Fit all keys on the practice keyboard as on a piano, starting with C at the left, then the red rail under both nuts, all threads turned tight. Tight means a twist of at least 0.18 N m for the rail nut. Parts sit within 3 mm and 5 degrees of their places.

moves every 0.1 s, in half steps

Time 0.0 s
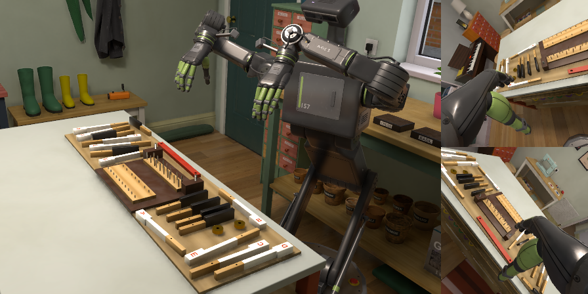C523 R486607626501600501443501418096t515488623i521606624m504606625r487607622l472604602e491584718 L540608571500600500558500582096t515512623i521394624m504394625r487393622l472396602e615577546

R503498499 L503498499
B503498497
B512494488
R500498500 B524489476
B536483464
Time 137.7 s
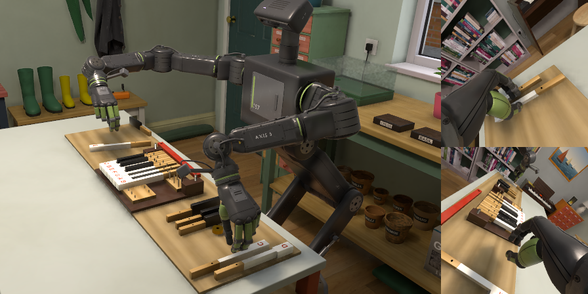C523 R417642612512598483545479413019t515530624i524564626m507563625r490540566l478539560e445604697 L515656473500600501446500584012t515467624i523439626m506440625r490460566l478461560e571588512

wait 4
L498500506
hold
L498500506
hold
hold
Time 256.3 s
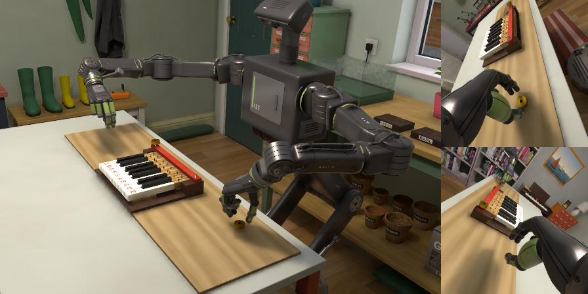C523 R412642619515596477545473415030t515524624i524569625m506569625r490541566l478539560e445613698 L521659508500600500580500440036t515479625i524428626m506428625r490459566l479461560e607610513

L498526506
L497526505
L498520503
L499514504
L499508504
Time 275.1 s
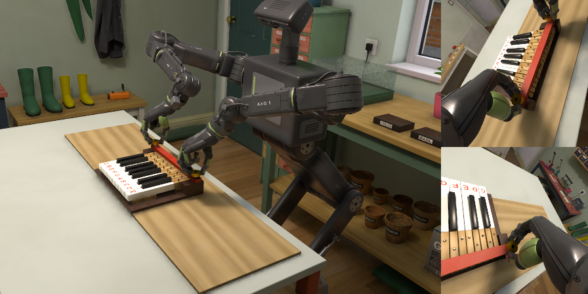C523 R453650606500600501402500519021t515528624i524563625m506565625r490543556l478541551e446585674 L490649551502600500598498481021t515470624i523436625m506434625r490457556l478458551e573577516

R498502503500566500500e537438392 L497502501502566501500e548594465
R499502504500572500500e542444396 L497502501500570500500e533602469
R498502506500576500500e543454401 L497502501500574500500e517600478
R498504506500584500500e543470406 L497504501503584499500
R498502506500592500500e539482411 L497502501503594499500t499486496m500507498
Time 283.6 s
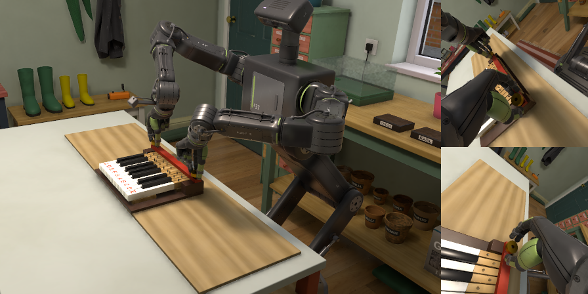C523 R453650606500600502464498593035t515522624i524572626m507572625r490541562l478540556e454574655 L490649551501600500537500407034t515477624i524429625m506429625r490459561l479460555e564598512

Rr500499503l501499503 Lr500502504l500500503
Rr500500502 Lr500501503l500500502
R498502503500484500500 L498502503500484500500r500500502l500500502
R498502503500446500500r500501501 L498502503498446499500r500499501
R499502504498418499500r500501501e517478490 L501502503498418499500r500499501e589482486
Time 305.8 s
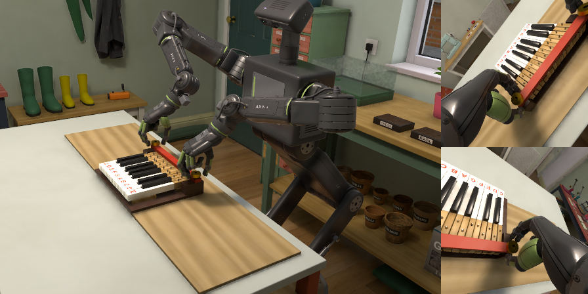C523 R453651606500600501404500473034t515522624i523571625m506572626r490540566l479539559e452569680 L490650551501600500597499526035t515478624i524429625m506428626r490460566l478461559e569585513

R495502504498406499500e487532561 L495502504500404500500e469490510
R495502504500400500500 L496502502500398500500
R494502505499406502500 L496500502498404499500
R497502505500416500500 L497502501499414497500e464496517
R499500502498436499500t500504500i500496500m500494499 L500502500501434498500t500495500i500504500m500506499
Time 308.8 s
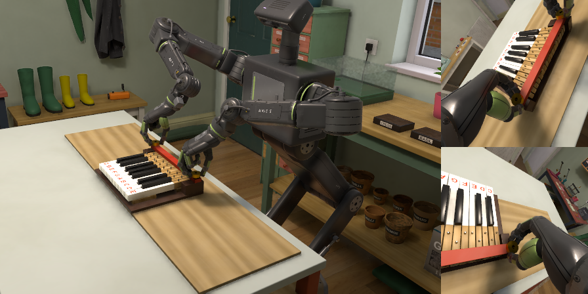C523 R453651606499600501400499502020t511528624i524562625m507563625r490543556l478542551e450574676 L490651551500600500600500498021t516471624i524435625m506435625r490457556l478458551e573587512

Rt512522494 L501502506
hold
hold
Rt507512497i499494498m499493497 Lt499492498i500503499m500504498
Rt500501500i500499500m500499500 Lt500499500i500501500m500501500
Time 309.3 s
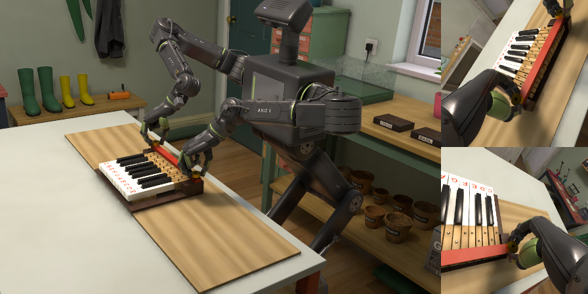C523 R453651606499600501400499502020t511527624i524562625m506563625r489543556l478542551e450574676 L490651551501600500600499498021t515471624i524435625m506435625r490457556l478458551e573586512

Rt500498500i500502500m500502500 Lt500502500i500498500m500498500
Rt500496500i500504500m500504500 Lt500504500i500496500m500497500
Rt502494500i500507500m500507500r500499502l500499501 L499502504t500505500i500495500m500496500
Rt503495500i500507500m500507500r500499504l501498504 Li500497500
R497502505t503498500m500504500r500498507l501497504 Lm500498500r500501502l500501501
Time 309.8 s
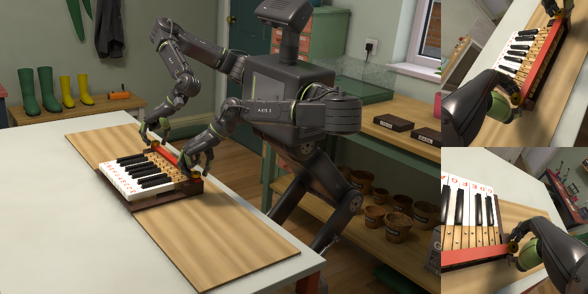C523 R453651606499600501400499503035t512521624i524570625m506572626r490542559l478540553e450574675 L490650551501600500600499498032t515477624i524430625m506430625r490457556l478458551e573586513

Rt503501500l501499505 Li500499500r500502504l501502503
Rr500500502 Lt500501500m500499500r500503505l501503504
Rr500500502l501500503 Lr500501506l501501505
Rr500500502l500500502
Rr500499503l500500502 Lr500500504l500500502
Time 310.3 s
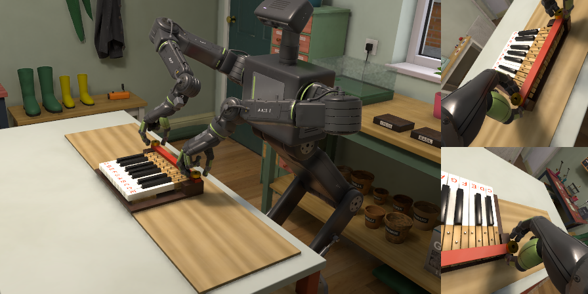C523 R453651606499600501400499503035t515522624i524571625m506572626r490541564l478539558e450574675 L490650551501600500600499498034t515478624i524429625m506429625r490459563l479461557e573586513

Rr500500502 Lm501500500l500500502
hold
Lr500500501l500500502
R495502504
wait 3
L498502503500464500500e530518491
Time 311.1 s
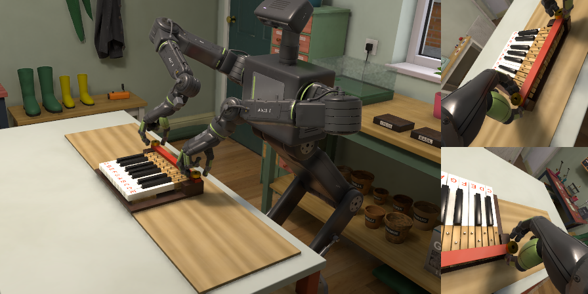C523 R453651606499600501400499503035t515522624i524571625m506572626r490540566l478539559e450574676 L490650551501600500600499501034t515478624i524429625m507429625r490460566l478461560e573586513

L498502503500428500500
R498502503 L498502506500408500500
L497502505498400499500e459488513
L497502505498392499500
L495500504498390499500e441490525
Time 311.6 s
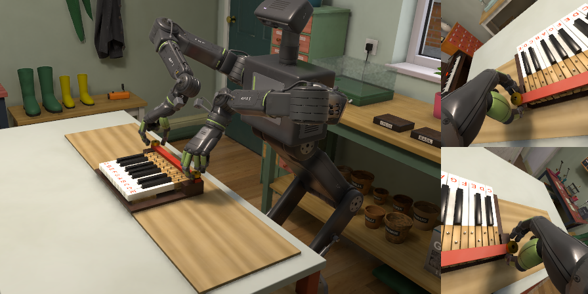C523 R453651606499600501400499503035t515522624i524571625m506572626r490540566l478539559e450575676 L490651551501600501570499572034t515478624i524429625m507429625r490460566l478461560e554584519

Rt500504500i499496500m500494499 L496500502498414499500t500495500i500504500m500505500
L499502502498458499500
Rt500504500m500495500 Li500504500m500505500
Rt500499500i500497500m500496500 Lt500496500i500504500m499500500
Ri500497500m500496500 Lt500496500i500499500
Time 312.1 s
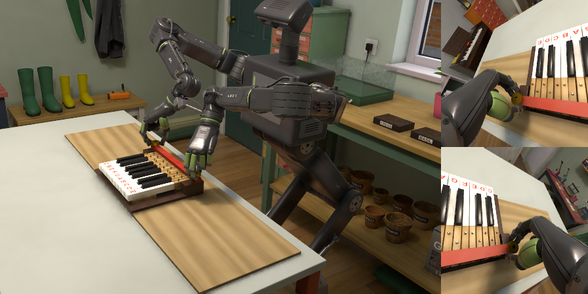C523 R453651606499600501400499503026t515525624i523566625m506566625r490540566l478539559e450574675 L490651551501600501537499593025t515472624i524433626m506432626r490460566l478461560e544583524

Ri500497500m500500501 Lt500496500m500499500
Ri500497500m500501500 L498500503t500498499i499503499m500503499
Ri500497501 Lt501491497i499509498m500507497r500500498l501500498
Ri500497500 Lt502486496i498511498m500510497r500500497
Rt501502500i500501500m500499500 Lm500508498l501500497
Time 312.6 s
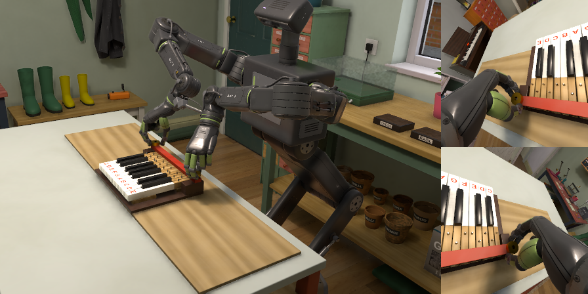C523 R453651606499600501400499503026t515523624i524563626m506566625r490540566l478539559e450574675 L490651551501600500537499593021t515470624i524434625m506434625r490460564l479461558e544583524

Rt501510498i499497498m500495498r500500499l501500499 Lm500506498r500500497
Rt502518496i499493498m500491497r500500497l501500497 Lt502486496i499508498r500500497l501500497
Rt502519495i499491498m499491497 Lr500500497
Ri499491498m499491497r500500497l501500497 Lr500500497l500500498
Rt501519495i499490497m499490497r500500497 L498500503500516500500r500500497l500500498
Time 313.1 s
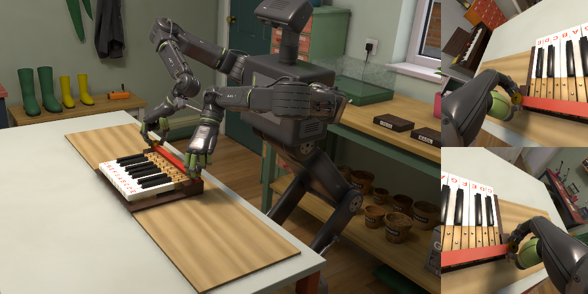C523 R453651606499600501400499503020t516527624i524562625m506564625r490540562l479539556e450574675 L490651551501600500537499593021t515470624i524433625m506434625r491460560l479461554e544583524

Rt501519494l501501498 L498500503500550500500
Rt501520494m500490496r500500497l500500498 L498500503500574500500t502485495i499509497r500499498l500499498e610512445
Rt501521494i498490497l500500498 L498500503500580500500t502486496
Rm500489496r500501497l500500498 L498500503500582500500t501486496i499509498r499499499
Rt501521493m500489495l500501498 L499500504502582501500t500485495m500506498r499499499l500499499e626528458
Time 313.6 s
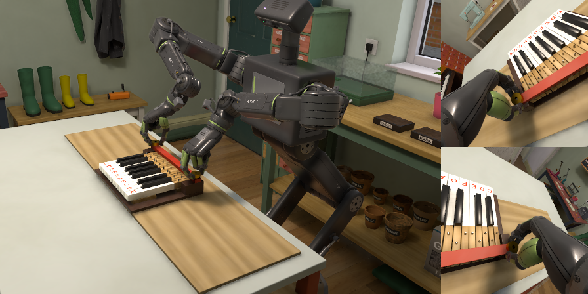C523 R453651606499600501400499503020t516528624i524562625m506563625r490540558l479540553e450574675 L490651551502600500584499554021t517470624i524433625m506435625r490459557l479460552e560585516

Rt501522493i498489496r500501498 L498500506502582501500t499483494i499511497m500506498
L498500506500584500500t498481493i498512496m500508497r500499499l500499499
L497500505499566502500t497481493r500498499
Rr500501499l500501499 L498500506501532503500m501509497
Lt495481493i499509497
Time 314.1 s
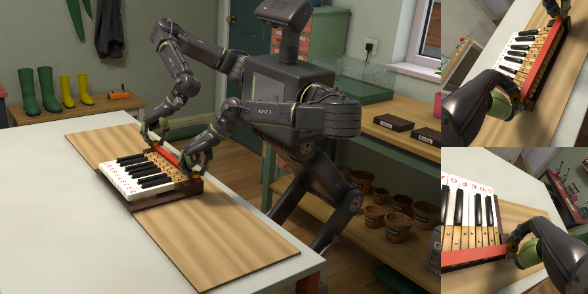C523 R453651606499600501400499503020t516527624i524561625m507563625r490542556l478541551e450574676 L490651551500600500600500498019t519469624i523436625m505435625r490457556l478458551e573588512

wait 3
Rt500517495i499492497m499492497r500501500 Lt495486495i499506498m500507497
Rt500506499i500497499m500497499 Lt498495499i500502500m500502500
Rt500499500i500501500m500501500r500499500 Lt500501500i500499500m500499500
Rt500497500i500503500m500503500r500499500 Lt500503500i500497500m500497500
Rt500495500i499505500m500505500 L498502503t499505500i500495500m500495500
Rt499494500i499509500m500508500r500500503l500499504 Lt497507500i500494500m500495500r500502504l500501504
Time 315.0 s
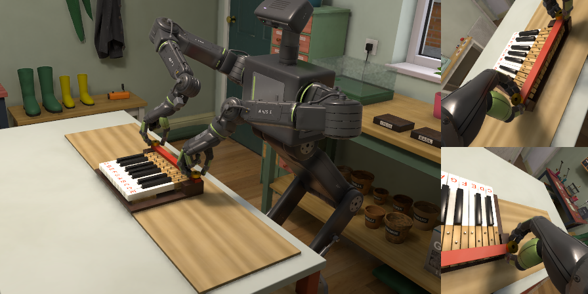C523 R453651606499600501400499503027t516524624i524565625m507567625r490542556l478542551e450574675 L490650551500600500600500498026t519472624i524432625m505431625r490457556l478458551e573588512

Rt499497500i500507500m500505500r500499503l500499503 Lt497506500i500497500m501497500r500501504l500501503
Ri500504500r500499507l501498506 Lt497503501r500502507l501502505
Rt500501500l500499503 Lr500501504l500500503
Rl500500503 Lt499500500i500500501r500500503l500500503
Rr500500502l500500502 Lr500500502l500500502
Rr500500502 Lr500500502
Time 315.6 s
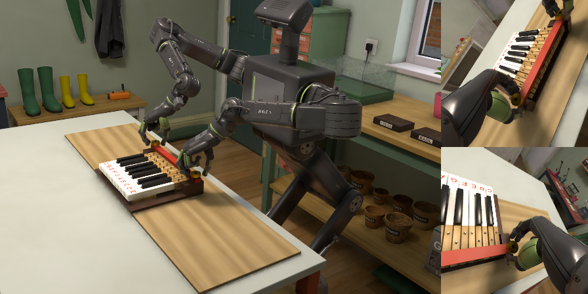C523 R453651606499600501400499503035t515522624i523572625m507572625r490540565l478539558e450574675 L490650551500600500600500498034t516478624i524429626m506428625r490459564l478460558e573588512

Lt499500500r500500502l500500501
Rl501500501 L499502504499496497500r500500502l501500501
Rr500500501 L499502504499466497500r500501501e527500496
L498502503500432500500
R497502505 L498502503500416500500l500501501
L498502503500412500500e476492507
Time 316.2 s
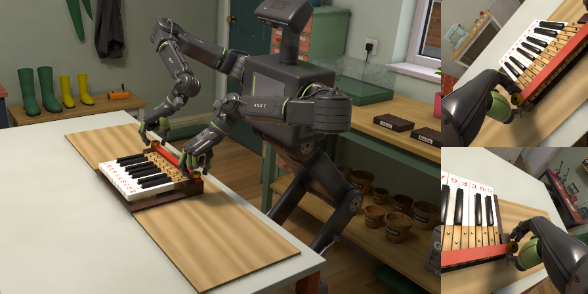C523 R453651606499600501400499503035t515522624i523572625m507572625r491540566l479539559e450574676 L490650551501600500595499530034t515478624i524429626m506428625r490460566l479460559e565586514

L498502503498410499500
Rt500505500i500496500m500495500 L496500502498412499500t500495500i500506500m500505500
R498502503 L496500502498442499500i500507500
Rt500505500i500495500m500495500 Lt500495500i500507500m500505500
Rt500499500i500495500m500495500 Lt500496500i500502500m500500499
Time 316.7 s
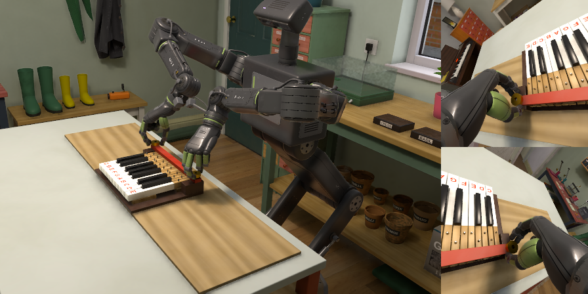C523 R453651606499600501400499503027t515525625i523568625m507567625r491540566l479539559e450574675 L490650551501600500556500583025t515473624i524435626m506432626r490460566l479461559e549583521

Rt500499500i500495500m500495500 L502502504500500500500t500496500i500501499m500499500
Ri500495500m500497500 Lt500497499i499505498m500503499
Ri500495500m500500499 Lt501485495i498513496m499510497r500499498l500499498
Rt500506499i500498500m500496499 Lt502474490i497519494m499516494r500500497l501500497
Rt501519495i499493497m499491496r500500498l500500498 Lt503469487i497520493m499517493r500500497l501499497
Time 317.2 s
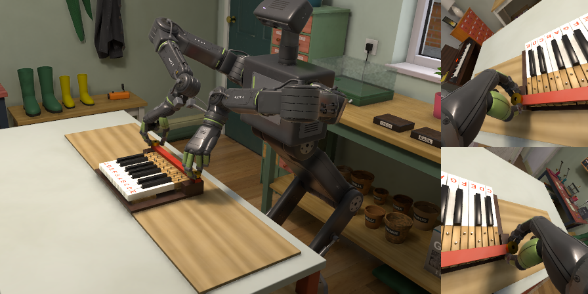C523 R453651606499600501400499503024t515524625i524562626m507564625r491540566l479539559e450574675 L490651551501600500556500583020t515470624i524436625m506434625r490460564l479461558e549583521

Rt502526492i498489496m499488495r500500497 Lr500500497l501499498
Rt502523493i498489496m499488495l500500497 L501500503500504500500r500500497l501499498
Rt501523493i498488496m500487495r499500497 L501500503500526500500r500500497l500500498e570504468
Rr499500497l501501498 L502500501501552498500r500500497l500500498
Rr500500497l501501498 L502500501500568500500
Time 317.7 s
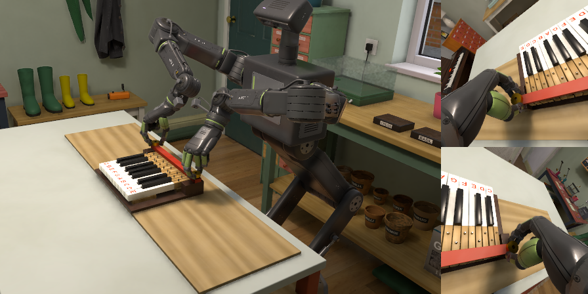C523 R453651606499600501400499503020t516527624i524562625m507563625r490540562l479540556e450574675 L490651551501600501570499571018t518469624i525437625m505435625r490460560l479460554e555583519

L502502501500572500500m500514494r500499497l500499498
Ri498489496r500501497l500500498 L502500501500574500500t496470487l500499498e617526464
R499500504498500499500t501526491i498487496m499486494l500500498 L501500503500570500500t493471487i496521492m501511495
Rt501523492i498489496m499487494r500501497l500500498 L501500503499546502500t490472487r499499499l500499499
Rt501524492i498488496l500501498 L500500500499520502500t488473488i496519493m501512495
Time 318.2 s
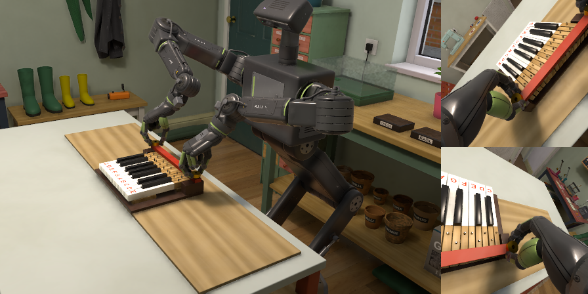C523 R453651606500600501400500503020t516528624i524562625m507563625r490541558l479541552e450575676 L490651551501600500598499522015t526467623i525437625m505437624r490459557l478459552e569587513

Rt501527490i498486495m498485493r500501498
Rt502530488i497485494m498483492 Lt486473488r500498499
Rt501526491i497487495m499486494 Lt491478491i497515495m501510496r500499499
Rt500510498i499495499m501494498 Lt495491498i499506499m501504499
Rt500499500i501501500m501501500r500499501 Lt500501500i500499500m500499500r500501501
Rt500497500i501503500m501503500 Lt500503500i500497500m500497500
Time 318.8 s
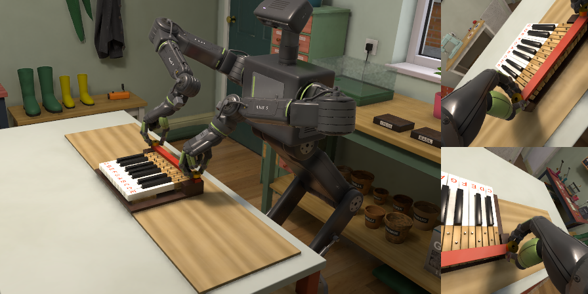C523 R453651606500600501400500503022t516527624i524563626m507564626r490542556l478541551e450575676 L490650551501600500598499520018t526468624i526436626m505436625r490458556l478458551e570587513

Rt500495500i500505500m500504500 Lt499504500i499496500m500495500
Rt500493500i499509500m500508500r500499502l500499501 Lt494509500i499493499m501492500r500501504l500500502
Rt499496500i499507500r500499506l500498505 Lt490510501i499493499m501492500l501502505
R495502504t499499500i500504500m500503500l500499504 Lt491506500i498495499m501498500l500501503
Rl500499503 Lt495502500i499499500r500502503l501502505
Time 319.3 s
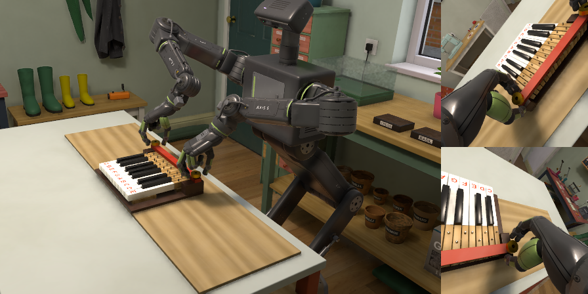C523 R453651606500600501400500503037t515521624i524572626m507573626r491540561l478540554e450575676 L490650550501600500598499519036t519478624i525427625m506426625r490459560l479459555e570587513

Rt500501500i500499500r500500502l500500502 Lt498499500i499502500r500502503
Rt500501500r500500502 Lr500501503
Rl501500502 Lr500500502l500500502
Rr500500502
R498502503500496500500l500500502 Lt499500500r500499501
R498502503500468500500l500500502e508486481 L498502506r500499501
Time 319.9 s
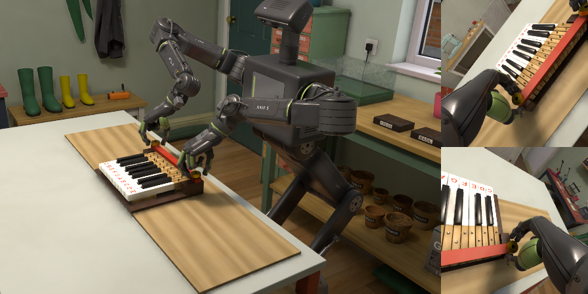C523 R453651606500600501400500502035t515522624i524571626m507572626r491540565l479539558e449575676 L490650550501600500598500519034t516478624i523429625m506428625r490461565l479461559e570587513

R498502503500432500500 Lr500499501
R497500505500414500500
R497500505500410500500e500508546 L498500506
R497502505500410500500
R498502503497416501500t500505500i500495500m500494500e506504531 Lt500496500i500503500m500504500
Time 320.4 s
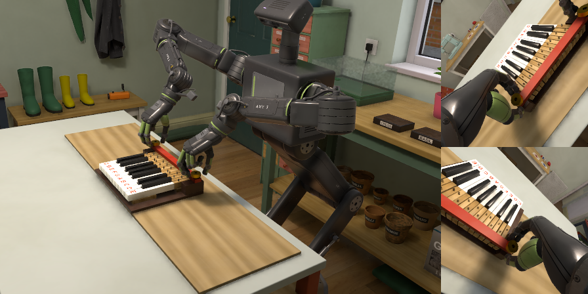C523 R453651606500600501420501441035t515522624i524571626m507572626r491540566l479539560e450579698 L490650551500600500598500519034t515478624i523429625m506428625r490460566l479461560e569587513

R496500502497444501500i500494500 Li500504500
Rt500505500i500494500m500494500 Lm500504500
R496502502500496500500t500504500i500494500m500494500 Lt500497500i500504500m500499500
Rt500499500i500494500m500499500 Li500504500
Rt500505499i500497499m499497499 Lt500497500i500499500m500499500
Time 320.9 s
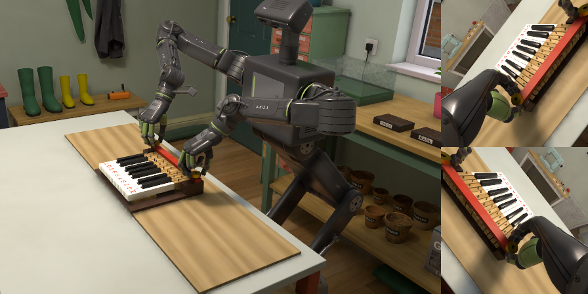C523 R453651606500600500444499417024t515525625i524563626m507565626r491540566l479539560e451581704 L490650551500600500598500519026t515472624i524433625m506430625r490460566l479461560e570587513

Rt502519495i499493497m499492496r499501498l500500498 Lt500497500
Rt503531489i498487495m499486494r500500497 Lt500497500
Rt502525491i498489496m500489495r500500497l501500497 Lt500499500i500501500m500501500
Rt503525492i498488496m500488495r500500497 Lt501490498i500506499m500505499r500500498l500500498
R496500502500504500500i497487496r500500497l501501498 Lt501486496i499508498m500507498r500500497l501500497
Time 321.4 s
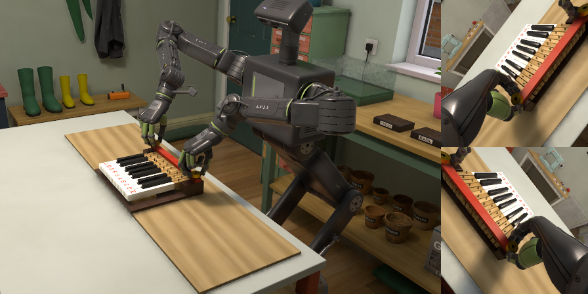C523 R453651606500600500443500418020t515528624i524563625m506564625r490540562l479539557e451581704 L490650551501600500598499519023t515470624i524433625m506431625r490460565l479461559e570587513

R498502503501526498500t503526491r500500497l500500498 Lt501485495i499508498r500500497
R499502502501552498500r500500497l500500498 Lt502483494i499508498m500508497r500500497l501499497
R497502501500568500500t505528490i498486495m499486494l500500498e489460388 Lt502480492i499510497m500510496r500500497
R496502502500570500500t508531488i498485495m499483493r500501497l500501498 Lr500500497l500500498
R495502504500572500500t507532487i497486495m498481492l500501498 L496502502t502478492i498512497m499511496r500500497l500500498
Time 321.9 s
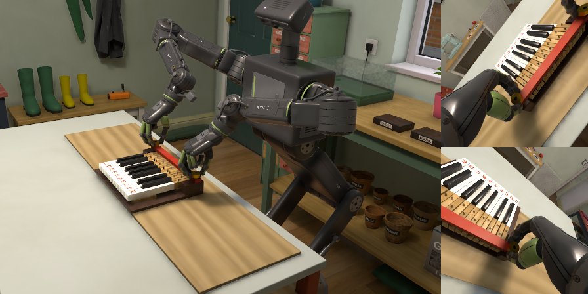C523 R454651605500600500413500450018t513529624i524560625m507565626r490540558l479540553e449578692 L491650551500600500598500519020t516468623i524434625m506432625r490460560l479460555e570587513

R494502505500570500500t507532487i497488495m498481491l500501498e507468374 Lt502475490i498513496m499513495l500500498
R494502505502546501500m498480491r499501499 Lt503472489i497514496m499514495r500499498l500499498
Rl500501499 Lt503470487i497515495m500514495r500499498l500499498
hold
Rt511532486r500502499 Lr499499499l500499499
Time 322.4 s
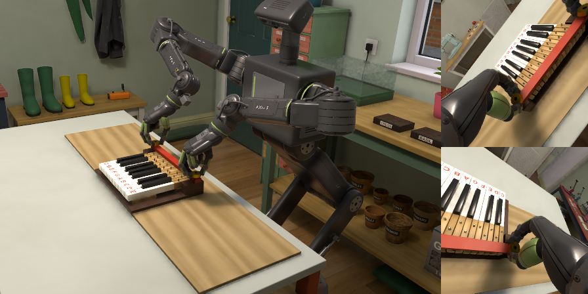C523 R454651605499600500402499480017t511529624i523558624m507566626r490542556l478542551e449575681 L490650551501600500598500519020t515469624i524435625m506433624r490459557l479459552e569587513

Rt509526490i499492497m499483493r500501500 Lt502475491i498512497m500511496
Rt503510498i499497499m499493498 Lt501490497i499505499m500504499r500499500
Rt499499500i500501500m500501500r500499500 Lt500501500i500499500m500499500r501501501l500501500
Rt499497500i499503500m499503500r500499500 Lt500503500i500497500m500497500
R494502508501502498500t500496500i500504500m500504500 Lt500504500i500495500m500495500
Rt502493500i500510500m500507499r500498503l500498503
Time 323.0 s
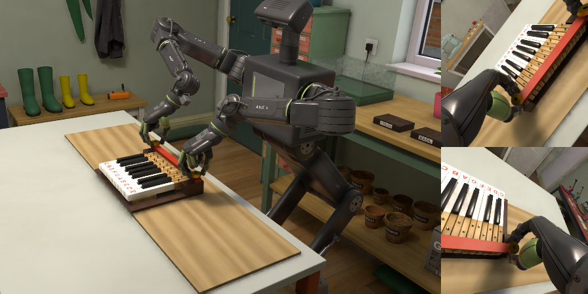C523 R453651605499600501402499481024t511526624i523562625m507568626r490542556l478542551e449575681 L490650551501600500598500519025t515472624i524432625m506431625r491459557l478459551e569587513

Rt503495500i500510500m500503499r500499506l500499503 Li500499500m500501500
R498502503t503497500i500509500r500499505l500499503 Lt500503500i500499500m500501500r500501502l500500501
Rt502500501i500503501l501499505 Lt500504500r499499505l501501505
Ri500499501r500500502 Lr499499505l500500504
Rt501501500r500500502l501499504 Lr500501503l500501503
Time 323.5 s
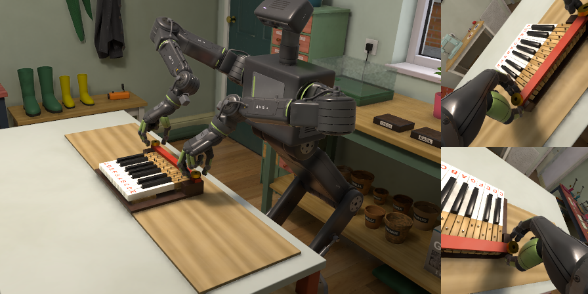C523 R453651606500600501402500482036t514521625i524573626m507572625r490540562l479539557e449575681 L490650551501600500598500519033t515477624i524429625m506429625r490459562l478460555e569587513

Rr500500502 Lr500501503l500500502
Rr500500502 Lr500500502
R498502503500496500500r500500502 Lr500500502l500500502
R497502505500462500500 Lr500500502
R496502509500420500500e501506544 L498502503
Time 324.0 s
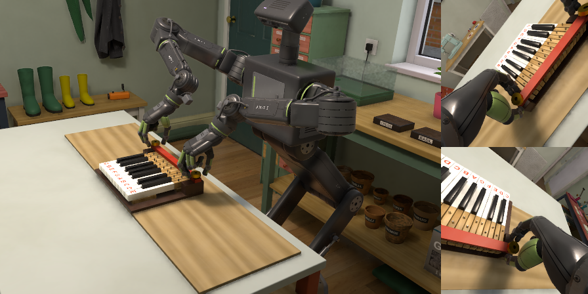C523 R454651605500600501407500463034t515522624i523571626m507572625r490540566l479539559e449576685 L490650551501600500598499519034t515477624i524429625m506429625r490460565l478460558e569587513

R495502511498400499500e505508564 Ll501501502
R496502509498402499500t500503500i500495500m500496500 Lt500498500i500503500m501503500
R495500504497434501500t500504500i500494500m500495500 Lt500496500i500504500m501504500
R496500502499472502500t500504500i500494500m500495500 L500504500501500498500i500504500m500504500
Rt500504500i500498500m500495500 Lt500497500i500504500m500504500
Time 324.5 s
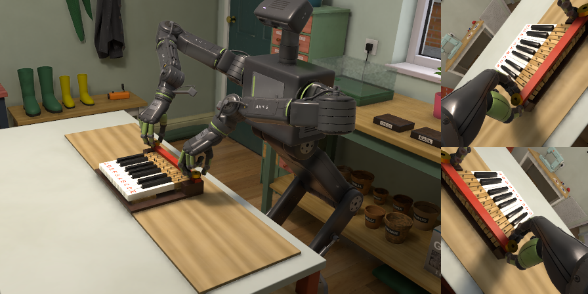C523 R453651606500600500444500417026t515526624i524566626m507567625r490540566l479539559e451581704 L490650551501600500598499519027t515474624i524433625m506432625r490460566l479461560e570587513

Rt500504500m500495500 Lt500497500i500504500m500499500
Rt500499500i500497499m500499500 L498502503i500499500m500499500
Rt501510498i499492498m499496498r500500499l500500499 Lt500497501
Rt502522493i498486496m499490495r500500497l500500498
Rt503529489i498483495m499486494l501500497 Lt500498499i499503499m500502499
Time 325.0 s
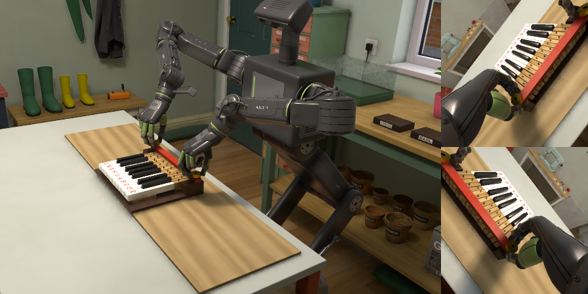C523 R453651606500600500443500418021t515529624i524565626m506564625r490540564l479539558e451582704 L490650551501600500598499519025t515471625i524432625m507431625r490460566l479461560e569587513

Rt502522493i498487496m500490496r500500497 Lt501485495i499510498m499508497r500499498l500499498
Rr500500497l501501497 Lt502478492i498513497m499512496r500500497l501500497
Lr500500497l501500497
R498500503500502500500r500500497l500500498 Lt502479493i498511497r500500497l501500497
R498502503500524500500r500501497l500500498 Lr500500497
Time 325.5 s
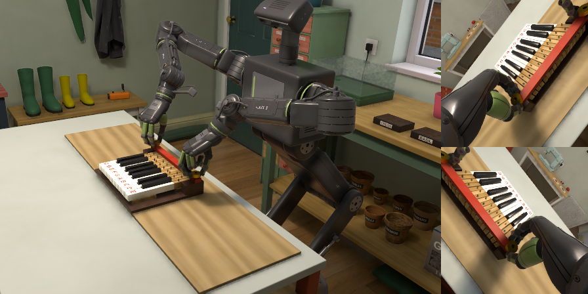C523 R453651606500600500441500419020t514529624i524565626m506564625r490540559l479540554e451582704 L490651551501600500598499519020t515470624i523436625m506433625r490460562l479461556e569587513

R499502502500550500500 Lr500500497l500500498
R499502502500566500500e491458390 Lr500500497l500500498
R499502502500570500500t506523492i498487496m499490496r500501498l500501498
R497500501500570500500t510526490i498486495m499487495 Lr500499497l500499498
R497500501500570500500t513528489i497485495m499485494r499501499e504466374 Lt502477491i499512496m500511496l500499498
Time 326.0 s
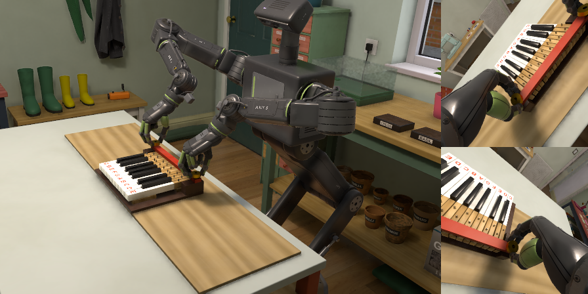C523 R453651606499600501406500467018t506530623i524562625m506565625r490541556l479541551e449577688 L490651551501600500598499519020t515470624i523436625m506433625r491460558l479460553e569587513

R497500501500548500500t516530488i497485494m499484493r499502499l500501499 Lt503474490i498514496m500513496
R497500501500520500500 Lt502479492i498511496m500510496r499499499l500499499
R498500503t520530487 Lt502476491i498512496m500512496
Lr499499499l500499499
Rt522530487m499483492 Lt502478492i498510497m500510496r500499499
